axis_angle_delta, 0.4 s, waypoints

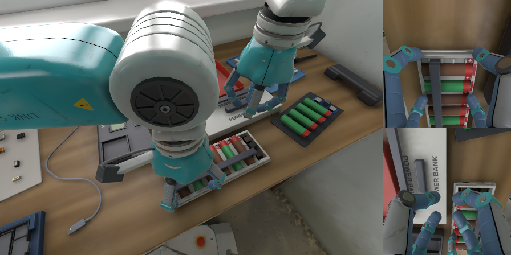R 361 -146 80, 1 -1 -100, -90 43 -2, 27, tips 0 -21 122, 19 0 122, 0 19 122, -20 0 122. L 259 -9 25, 1 -2 -100, 45 89 -1, 87, tips 0 50 123, 50 0 123, 0 -50 123, -50 0 123. Base. Head -7 53. Camera 149 -8 311, 59 -7 -80, -12 -99 0

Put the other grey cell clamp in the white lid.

right position: -7.7 3.6 -1.8; rotation: 0.69 0.52 -0.51 0.9; gripper: 2.5; thumb: 0.0 0.1 0.1; index: 0.2 0.0 0.2; middle: 0.0 0.1 0.2; ring: -0.1 0.0 0.2
left position: -0.1 0.1 -0.8; rotation: 0.98 0.18 0.08 1.5; gripper: 9.4; thumb: 0.0 0.0 -0.1; index: 0.1 0.0 0.0; middle: 0.0 -0.8 0.0; ring: -0.1 0.0 0.0
base: 0.0 0.0 0.0
